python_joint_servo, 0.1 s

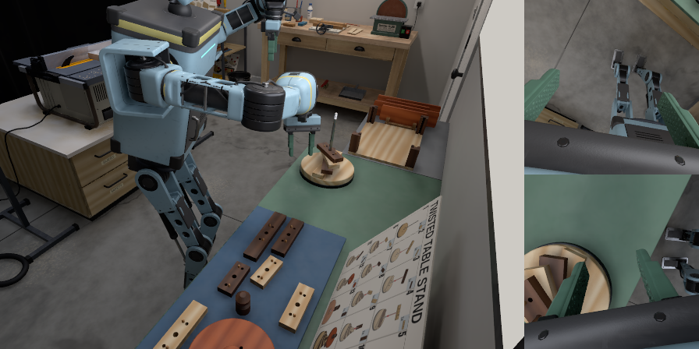R joints 102 22 -99 101 81 -94 154, 445 -111 131, 7 -25 -97, -97 -25 0, 54. L joints 122 57 -76 129 -63 106 -103, 305 238 352, 1 0 -100, 0 -100 0, 110. Torso joints 497. Base. Camera 422 -1058 687, -9 82 -57, 99 13 3
right.servo_j([1.780, 0.389, -1.730, 1.756, 1.414, -1.645, 2.696])
right.gripper.move(0.054)
left.servo_j([2.126, 1.000, -1.332, 2.257, -1.093, 1.842, -1.797])
left.gripper.move(0.110)
torso.move(0.497)
base.move(0.000, 0.000, 0.000)

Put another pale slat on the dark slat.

right.servo_j([1.775, 0.529, -1.750, 1.836, 1.404, -1.641, 2.744])
